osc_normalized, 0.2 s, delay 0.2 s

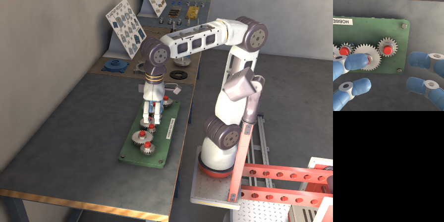R 579 205 186, 0 0 -100, -7 100 0, 46, tips 18 -31 131, 18 31 130, -18 31 131, -18 -31 131. Base. Camera 403 1109 826, 12 -82 -55, -99 -17 3

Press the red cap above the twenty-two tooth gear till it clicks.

[0.000, 0.000, 0.000, 0.000, 0.000, 0.000, 0.27, 0.000, 0.000, 0.000, 0.000, 0.000, 0.000, 0.000, 0.000, 0.000, 0.000, 0.000, 0.000, 0.000, 0.000, 0.000]
